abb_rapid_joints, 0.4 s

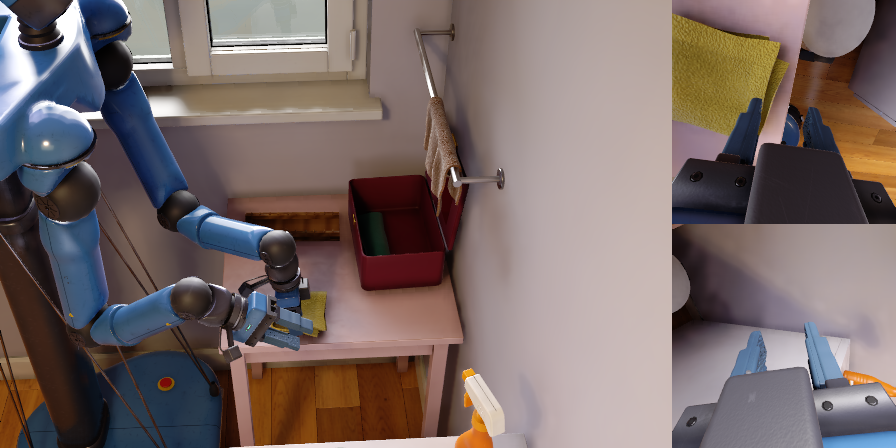R joints 26 -11 143 24 -76 -110, 478 -315 251, 87 1 -50, 50 0 87, 42. L joints -43 22 87 -5 -103 41, 466 -114 67, 13 -1 -99, 0 -100 1, 45. Torso joints 607. Base. Camera 495 -1392 1468, 4 75 -66, 100 -5 0
T_ROB_R: MoveAbsJ [26.4,-11.0,142.9,24.0,-76.1,-110.2], vmax, fine, tool0;
T_ROB_R: g_MoveTo 42.5;
T_ROB_L: MoveAbsJ [-42.5,22.3,86.9,-4.8,-103.1,41.1], vmax, fine, tool0;
T_ROB_L: g_MoveTo 45.3;
Set_torso [607.2];
Set_base [0.0,0.0,0.0];

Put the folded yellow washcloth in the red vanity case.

T_ROB_L: MoveAbsJ [-36.5,18.3,93.7,0.9,-104.3,36.1], vmax, fine, tool0;
Set_base [-0.1,0.0,0.0];
